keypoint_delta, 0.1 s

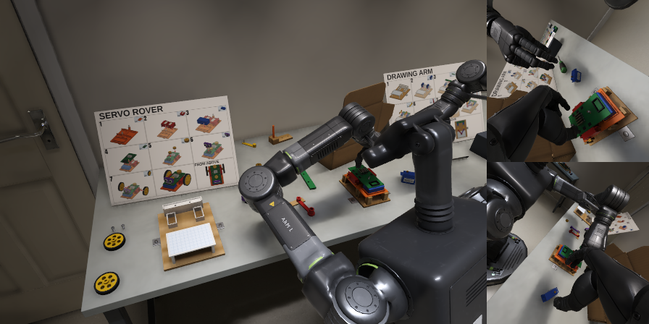R 520 511 777, 0 100 -1, -96 -1 -29, 70, tips 15 4 124, 24 89 125, 6 89 125, -10 40 66, -22 40 59. L 359 567 783, -10 95 29, -95 0 -30, 22, tips 15 -21 124, 16 -72 125, 6 -44 74, -10 -40 66, -22 -39 59. Base. Camera 667, -2 57 82, 100 4 0

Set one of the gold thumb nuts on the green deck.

R500500500500500500500500500t500500500i500500500m500499500r500500500l500500499 L486491496495500499503500502t500500500i500501500m500500500r500500500l500500500 B500500500
